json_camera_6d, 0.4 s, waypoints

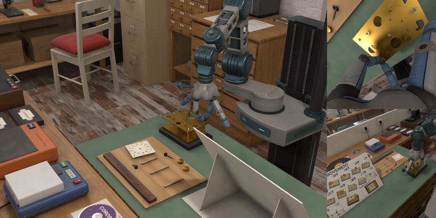R 163 32 1637, 1 88 47, 76 -31 57, 7, tips 0 -12 158, 124 0 138, 0 13 158, -124 0 138. Base. Camera 1725, -1 -88 -47
{"arm": {"position": [0.163, 0.032, 1.637], "rotation": [-0.648, -0.349, 0.677, 0.761, -0.310, 0.569], "gripper": 0.007, "thumb": [0.000, -0.012, 0.158], "index": [0.124, 0.000, 0.138], "middle": [0.000, 0.013, 0.158], "ring": [-0.124, 0.000, 0.138]}, "base": [0.000, 0.000, 0.000]}

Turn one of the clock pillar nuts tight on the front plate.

{"arm": {"position": [0.164, 0.033, 1.638], "rotation": [-0.170, -0.460, 0.872, 0.985, -0.082, 0.149], "gripper": 0.000, "thumb": [0.000, -0.006, 0.156], "index": [0.123, 0.000, 0.139], "middle": [0.000, 0.006, 0.156], "ring": [-0.122, 0.000, 0.139]}, "base": [0.000, 0.000, -0.001]}
